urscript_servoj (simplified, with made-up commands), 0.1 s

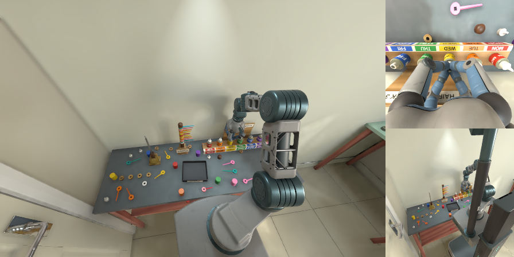R joints 73 -62 31 102 0 47 -50, 503 -230 104, 1 0 -100, 77 63 1, 5, tips 0 -12 157, 12 0 157, 0 12 157, -13 0 157. Torso joints 577. Base. Camera 17 145 788, 66 -16 -73, -23 -97 0
servoj([1.2657, -1.0835, 0.5373, 1.7873, -0.0048, 0.8127, -0.8652])
rq_move(247)
set_thumb([0.000, -0.012, 0.157])
set_index([0.012, 0.000, 0.157])
set_middle([0.000, 0.012, 0.157])
set_ring([-0.013, 0.000, 0.157])
set_torso([0.577])
set_base([0.000, 0.000, 0.0000])

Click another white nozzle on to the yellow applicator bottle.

servoj([1.2659, -1.0841, 0.5389, 1.7885, -0.0048, 0.8110, -0.8650])
rq_move(224)
set_thumb([0.000, -0.021, 0.157])
set_index([0.022, 0.000, 0.157])
set_middle([0.000, 0.021, 0.157])
set_ring([-0.022, 0.000, 0.157])
set_base([0.000, 0.000, 0.0002])
